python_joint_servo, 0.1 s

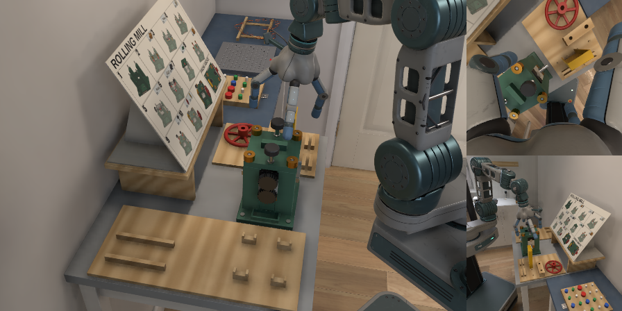R joints -71 82 4 109 -12 60 132, 473 132 212, 13 8 -99, -67 -73 -15, 130, tips 0 -73 157, 124 0 138, 0 76 157, -124 0 138. Torso joints 589. Base. Camera -187 835 849, 60 -49 -63, -63 -77 0
arm.servo_j([-1.240, 1.428, 0.065, 1.911, -0.208, 1.044, 2.310])
arm.gripper.move(0.130)
arm.move_thumb(0.000, -0.073, 0.157)
arm.move_index(0.124, 0.000, 0.138)
arm.move_middle(0.000, 0.076, 0.157)
arm.move_ring(-0.124, 0.000, 0.138)
torso.move(0.589)
base.move(0.000, 0.000, 0.000)

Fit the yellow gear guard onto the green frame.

arm.servo_j([-1.172, 1.536, 0.037, 2.004, -0.381, 0.908, 1.854])
arm.gripper.move(0.108)
arm.move_thumb(0.000, -0.060, 0.157)
arm.move_middle(0.000, 0.064, 0.157)
